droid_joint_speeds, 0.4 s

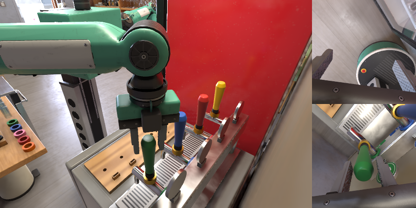R joints 113 55 -110 83 -77 91 76, 641 -423 1152, -1 -1 -100, 77 64 -1, 43. L joints 40 100 -92 130 -122 46 -109, 245 481 832, 1 -1 -100, 48 -88 1, 110. Torso joints 702. Base. Camera 780 -649 1431, -39 74 -55, 88 47 -1

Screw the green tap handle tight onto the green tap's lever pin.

[-0.08, 0.02, 0.13, 0.01, -0.06, 0.05, -2.07, 0.61, 0.00, 0.00, 0.00, 0.00, 0.00, 0.00, 0.00, 0.00, 0.000, 0.000, 0.000, 0.000]
